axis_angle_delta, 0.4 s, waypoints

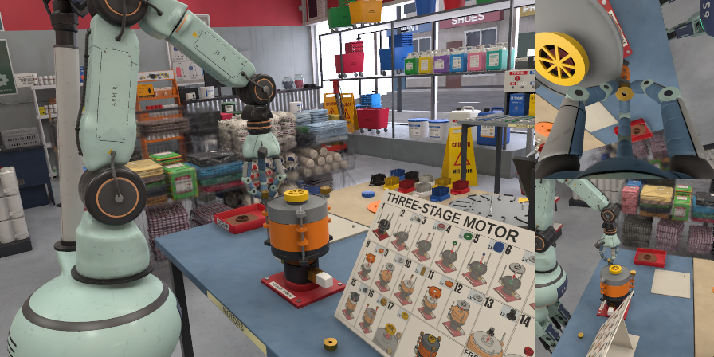R 332 -8 1043, 0 0 -100, -52 85 0, 20, tips 0 -19 146, 16 9 146, -15 9 146. Base. Camera -186 -898 1327, 50 83 -24, 85 -53 -8

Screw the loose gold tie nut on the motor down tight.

position: 0.0 0.0 0.1; rotation: -0.01 0.01 -1.00 53.3; gripper: 0.6; thumb: 0.0 1.6 -0.8; index: -1.9 -0.9 -1.1; middle: 2.0 -1.2 -1.3
base: 0.0 0.0 0.0
